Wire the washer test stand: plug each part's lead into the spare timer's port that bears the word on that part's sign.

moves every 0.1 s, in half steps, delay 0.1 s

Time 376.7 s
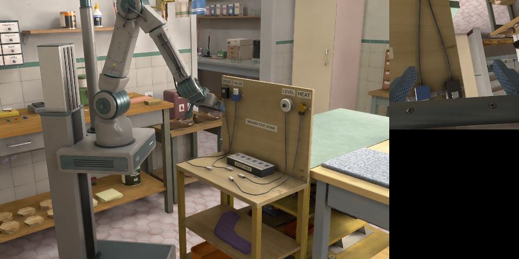C516 R514596661538552577413491549110e444492625

hold
B495500500
B482500500
B466500500
B458500500
B461500500
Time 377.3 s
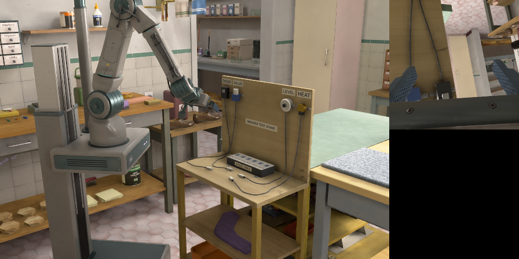C516 R505596662538552577413490549110e437492626

B475500500
hold
hold
hold
hold
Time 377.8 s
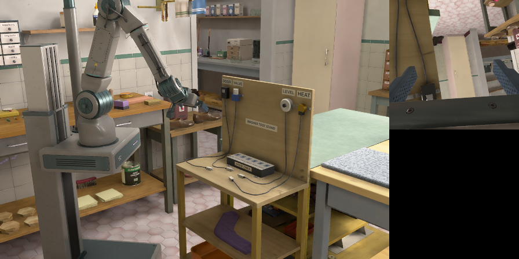C516 R497596663538552577413491549110e426492628

hold
hold
R502488494499496498500
R502472484496492493500
R506448469493484481500
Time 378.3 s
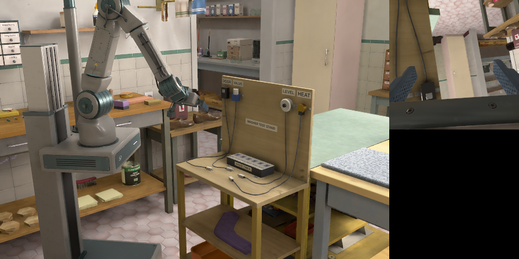C516 R497594663537552577412492547110e426492628

R507428458487474472500
R509420453483466464500
R506424454480462459500
R508432455478460457500
R507438458476460456500
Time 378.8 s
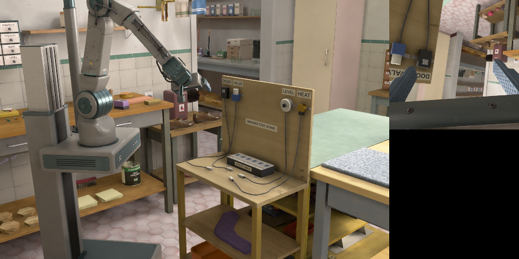C516 R498576652531553579405524521110e417489630

R506444460475460456500
R508446461473460455500
R508448461470460457500
R508452463470462457500
R508456463470462457500
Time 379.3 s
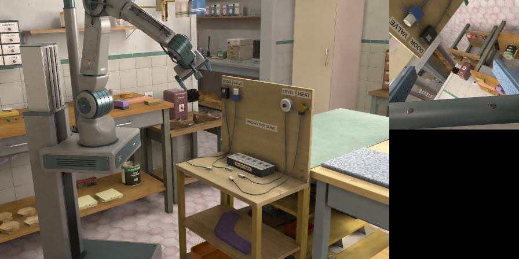C516 R500561641525561575423559478110e413488631

R508456463468462456500
R508458463468462458500
R508458463466462458500
R508460461466462458500
R508460461465462460500
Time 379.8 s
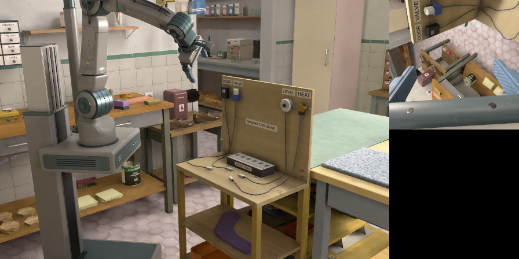C516 R502550631527572564464569438110e410488632

R508462461465462462500
R511462459463462461500
R511460457462460463500
R511460457462460465500
R512460456464460465500
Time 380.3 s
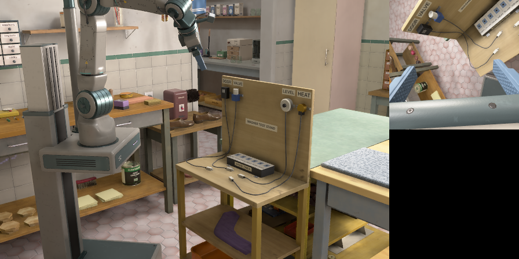C516 R505540620533580550513548413110e408488633

R510460453463460467500
R511458451463462469500
R513458450466464472500
R512460454471468476500
R511468459478476482500
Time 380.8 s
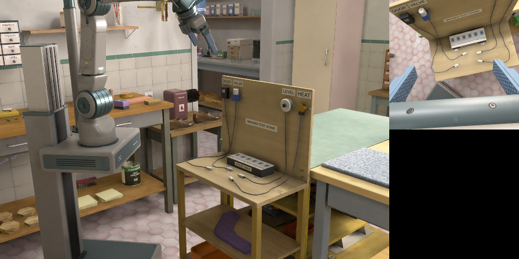C516 R508529608541584536552511415110e408488632

R505478472486486490500
R504488485495494497500
R502496494
R501500498500500500500
R499500502
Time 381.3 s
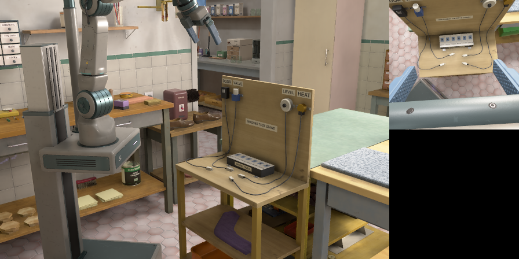C516 R509525603543584533560501420110e410488630

hold
hold
hold
R495512497
R489530493498500501500
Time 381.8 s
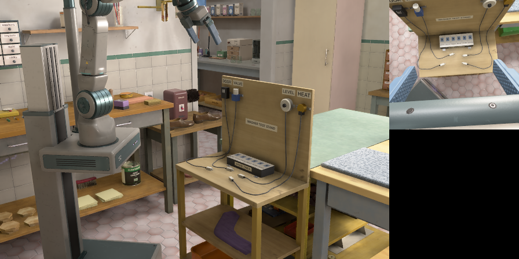C516 R509525603543584533560500420110e410488631

R483562487497500503500
R476588481494500507500
R471604478494500509500
R471608478493500511500
R472612480493500511500
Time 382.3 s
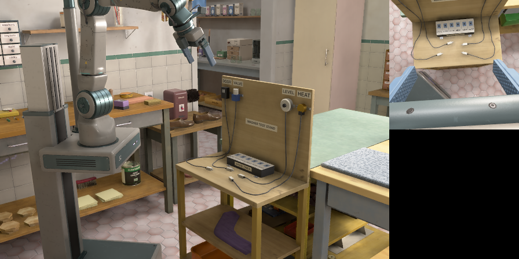C516 R503545599539587529560500420110e408488631

R474612481491502510500
R474612481491502510500
R476610483494500509500
R477610484496500507500
R479604484494500507500
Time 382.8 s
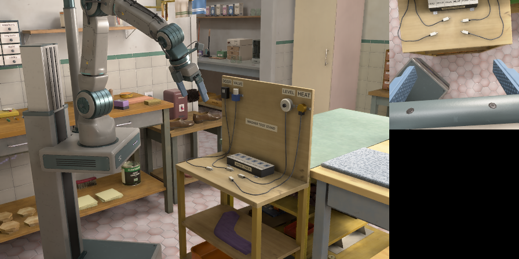C516 R497574594532592524560500420110e411488629

R483590487
R488570491
R491542494499500502500
R494520498
R500506500
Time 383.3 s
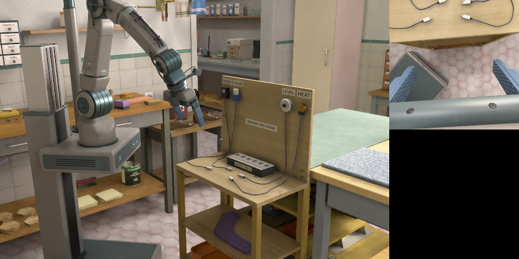C516 R493593591529593522560500420110e418490624

hold
hold
hold
R507506504499504502460
R517516507500510506460
R532530513501518513460
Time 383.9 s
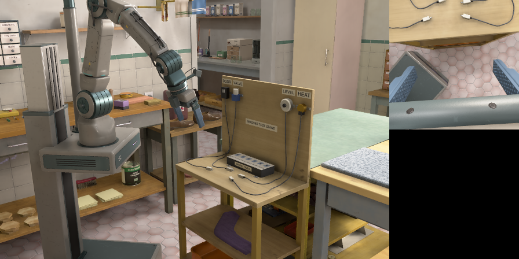C516 R494594592529593521559500419098e418490624

R541540515502526517460
R547542519503530521500
R547540517504532524500
R547538519504536524500
R547536519503538526500
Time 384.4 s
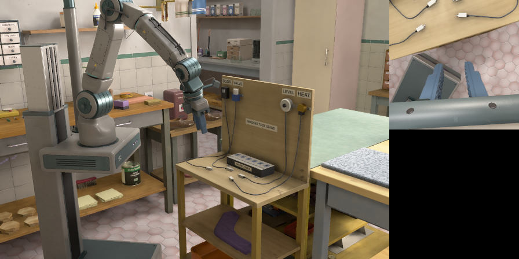C516 R504603595517597518539510408030e432495621

R547536519503540528500
R549538519504540530500
R549538519504544530500
R549538519504544530500
R549540519504546530500
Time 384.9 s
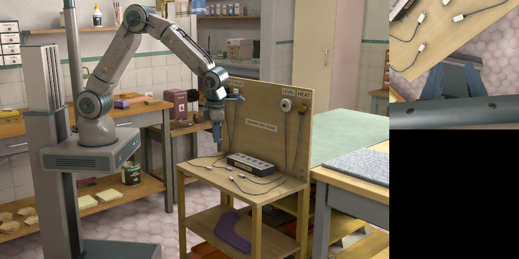C516 R517613601498598518500518402030e452505622

R549542519506546533500
R549544519506548533500
R547546517506548533500
R547550517504546532500
R545556518504546532500
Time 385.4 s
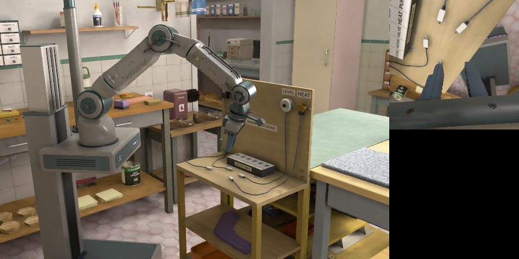C516 R529624606479594527455515412030e472524622

R541562517504546532500
R538568512505542528500
R529568508503530519500
R517562507503516511500
R507540504501508504500
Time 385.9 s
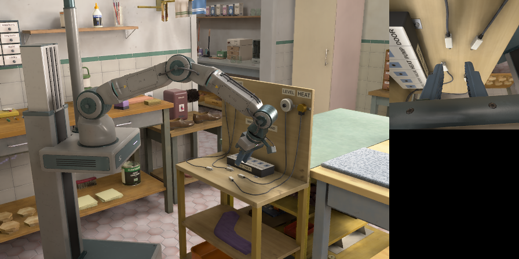C516 R540640609468586539424501435030e486551618

R504522501
hold
R500502500
hold
hold
R497512503500496500500
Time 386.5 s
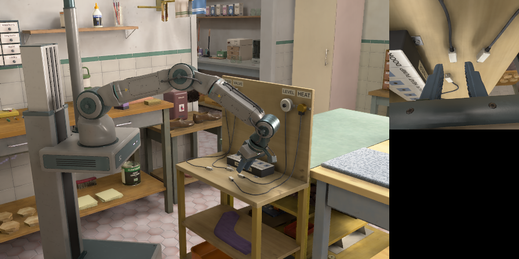C516 R541646610467585541422500438030e488556617

R497526505
R498534506500496500500
R499532502
R500522500
R500510500500500500470
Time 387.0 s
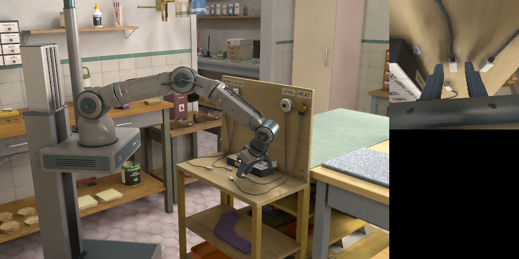C516 R540652611466585540423500436030e489560617

hold
hold
hold
hold
R499488502
R499474504499500498500
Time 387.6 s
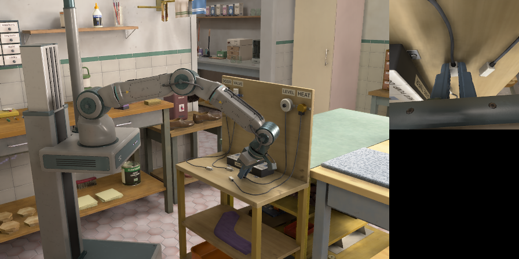C516 R540654611466585540423500436011e489561617

R499458510489498487500
R497454518481494476500
R496456524476490467500
R496464524472488464500
R495470526471486463500
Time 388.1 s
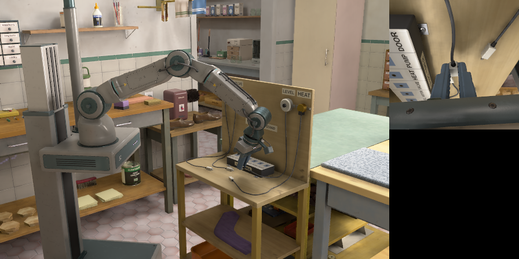C516 R540644614479593529426504433011e484542625

R495474528469482463500
R496478530469478463500
R496478532471474463500
R495482534472470466500
R497484534472466466500
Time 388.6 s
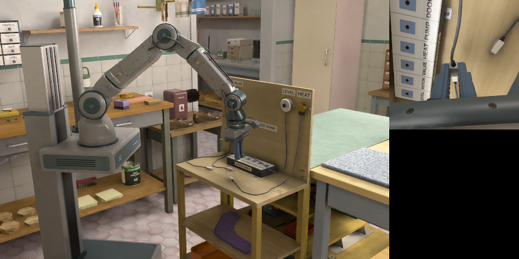C516 R539638622509600502442508419011e471520640

R496486536473462468500
R496486538475458469500
R498488539479452470500
R498490539483448471500
R498492537489448472500
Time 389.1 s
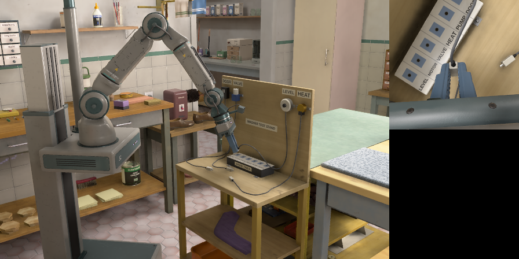C516 R538634631540591490476500403011e461511647

R498494537495448474500
R500494537500448475500
R501496535504448478500
R501498533508450479500
R502502532511454480500
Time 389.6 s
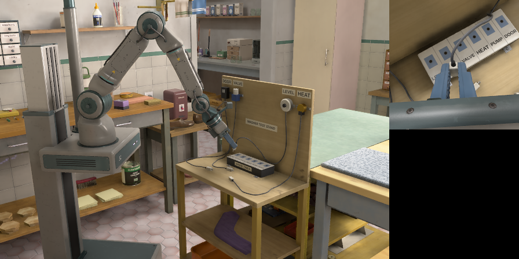C516 R537633641560580510522495403011e459509627

R503504528515458481500
R503504526515460483500
R504506522514468487500
R507510519511478490500
R507512512507488496500
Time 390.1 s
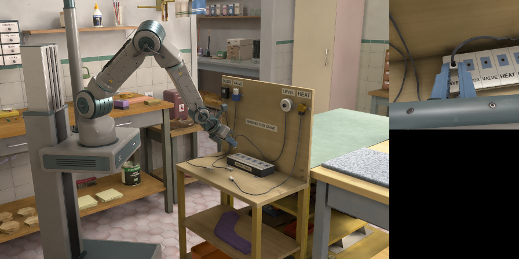C516 R537634649562567541556499417011e460521599

R506510508
hold
hold
hold
hold
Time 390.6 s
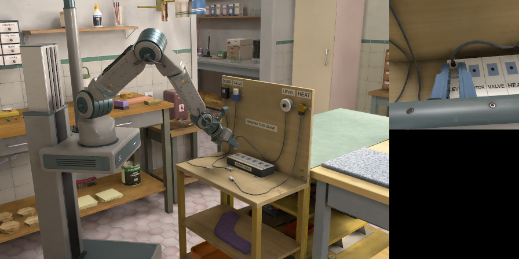C516 R539636651561565546560501420011e461526593

hold
R507512504506500491500
R514524508511500482500
R514526508511502482500
R509518506507502488500
R503510503
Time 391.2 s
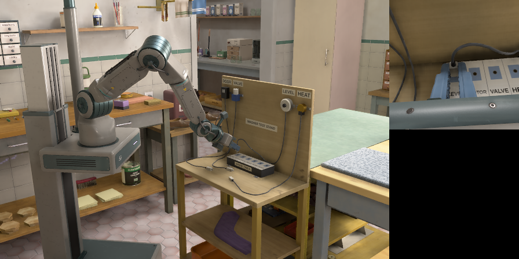C516 R541639652566556549560500420011e465532591

R502508501502500499500
R500508500
R500510500
R500514500
R500518500
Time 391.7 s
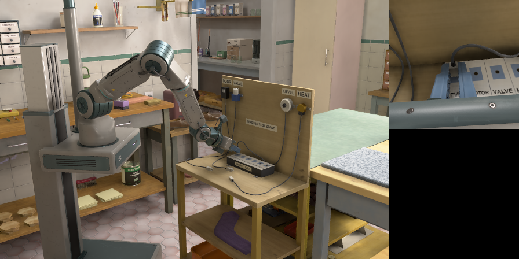C516 R541642653568553550559500420011e467536590

R501520498
R501522498
R501520498
R501522498
hold
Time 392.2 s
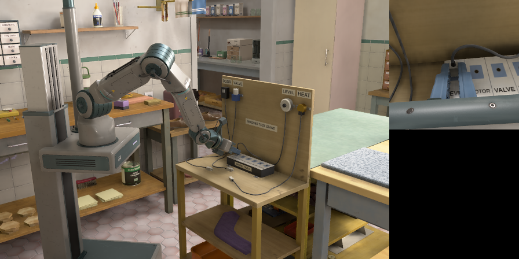C516 R541643653569552551560500420011e468538589

hold
R501516498
R500510500
R500504500
R500496500
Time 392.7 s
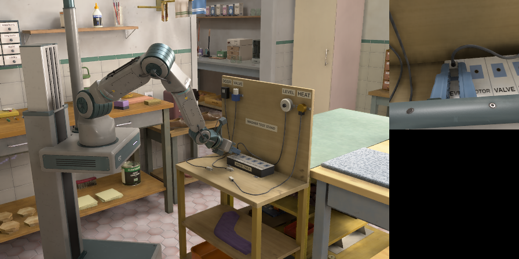C516 R541643653568552551559500420011e467538589

hold
hold
R500496500501500498510
hold
hold
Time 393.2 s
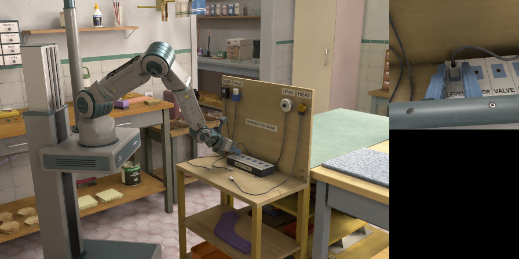C516 R541643653568553550559500420021e467537590

hold
R499500498
R490492491
R480484482496496501500
R470478471483486502500
R466476464467474501500
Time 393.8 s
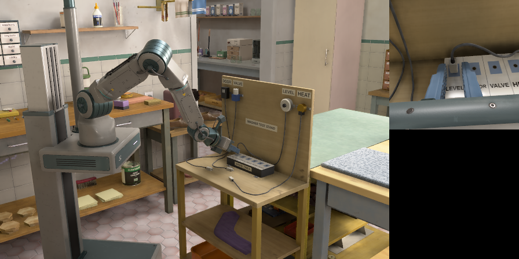C516 R538641650567555550561498421021e465535589

R471480463454464500500
R477488469450460501500
R486494474450460501500
R490496477452460502500
R492498477452462502500
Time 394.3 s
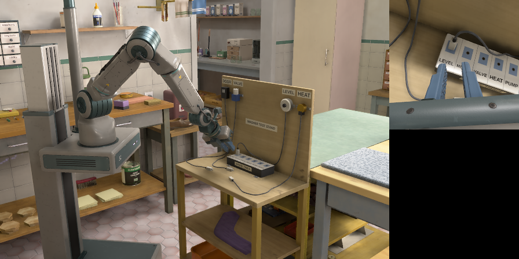C516 R532637642551575543583472451021e456524589

R494502478452462502500
R494504484450460501500
R494506482448458503500
R496504482446458502500
R496508482446458502500
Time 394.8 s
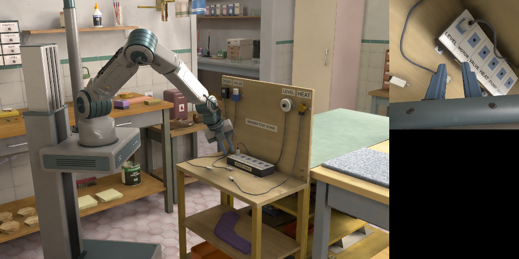C516 R531637637537590521592462500021e454526585

R496510482446458500500
R498512483446458500500
R498516485448458503500
R500520485448458503500
R500524485448458501500e535508549
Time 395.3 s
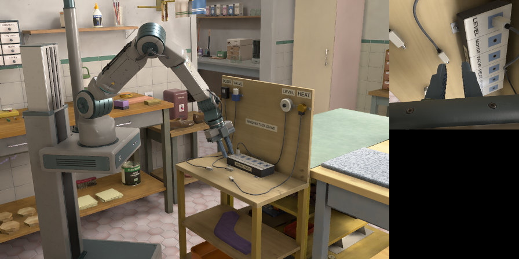C516 R530641632534593490582475551021e461522599

R499526487450460501500e538516545
R501530490458468501500e536522537
R502532494469478500500
R501526498484488500500
R499516498
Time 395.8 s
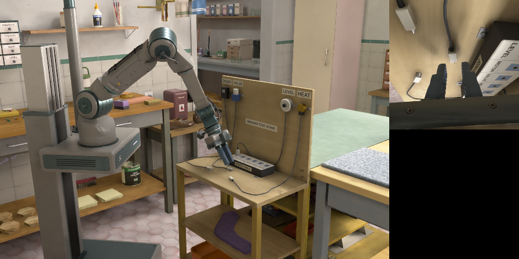C516 R530648630540586468563500577021e470526610

R499508498
hold
hold
hold
R500508500
R500518500
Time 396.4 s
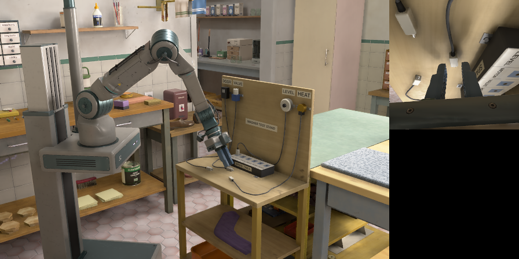C516 R530649629540585467563500578021e471528611

R500522500
R500518500500502500500
R500512500
R500506500500500500479
hold
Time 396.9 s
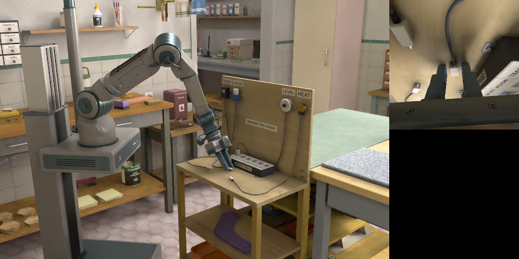C516 R531654629540585467563500577021e474531611

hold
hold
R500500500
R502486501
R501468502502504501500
